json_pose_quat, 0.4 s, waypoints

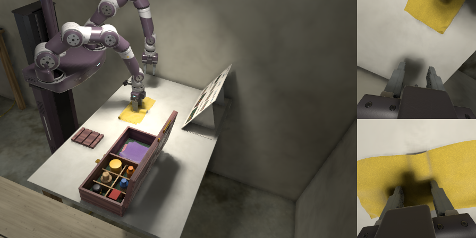R 389 92 17, 0 0 -100, 4 -100 0, 56. L 365 300 142, 0 0 -100, -94 -34 0, 44. Base. Camera 972 -1059 1060, -20 73 -66, 93 35 11
{"right": {"position": [0.389, 0.092, 0.017], "rotation": [0.001, 1.000, 0.022, 0.001], "gripper": 0.056}, "left": {"position": [0.365, 0.300, 0.142], "rotation": [0.001, -0.819, 0.574, -0.001], "gripper": 0.044}, "base": [0.000, 0.000, 0.000]}

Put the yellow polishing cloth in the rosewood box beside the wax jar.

{"right": {"position": [0.389, 0.092, 0.011], "rotation": [0.000, 1.000, 0.022, 0.002]}}
